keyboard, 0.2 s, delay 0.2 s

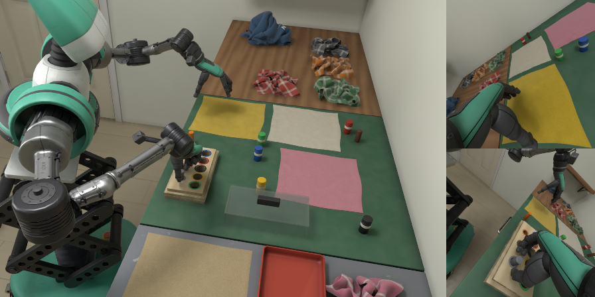R -85 747 865, -1 100 0, 14 0 99, 35, tips 15 22 124, 24 72 125, 6 72 125, -9 40 65, -22 39 59. L -5 705 1248, 0 100 0, -99 0 -16, 96, tips 15 12 123, 21 -106 124, 4 -106 125, -13 -107 122, -28 -104 102. Base. Camera 1643, 3 60 80, 100 -5 0

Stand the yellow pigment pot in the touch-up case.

R> d1 r17 s1 z9
